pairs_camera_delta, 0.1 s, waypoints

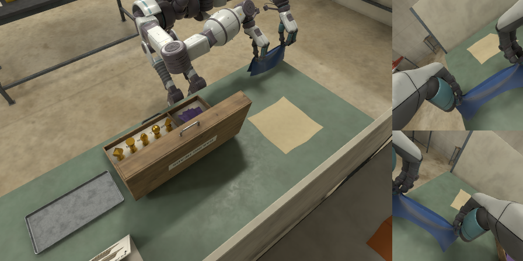R 335 -402 1416, 5 61 79, 60 61 -51, 0, tips 21 52 151, 30 68 154, 6 66 153. L 499 -497 1481, 3 60 80, -57 -64 51, 0, tips 23 -50 152, 30 -68 153, 6 -64 152. Base. Camera 1056, -4 -61 -79

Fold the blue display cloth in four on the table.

R: position x=+0 y=+0 z=+0 rotation rx=+0.1 ry=+0.0 rz=+0.8 thumb thumb_x=+3 thumb_y=+18 thumb_z=-7 index index_x=-1 index_y=-14 index_z=-6 middle middle_x=+0 middle_y=-4 middle_z=-2 | L: position x=+1 y=+0 z=+0 thumb thumb_x=+2 thumb_y=-20 thumb_z=-8 index index_x=-1 index_y=+15 index_z=-6 middle middle_x=+0 middle_y=+4 middle_z=-2 | base forward=+0 left=+0 turn_left=+0.0
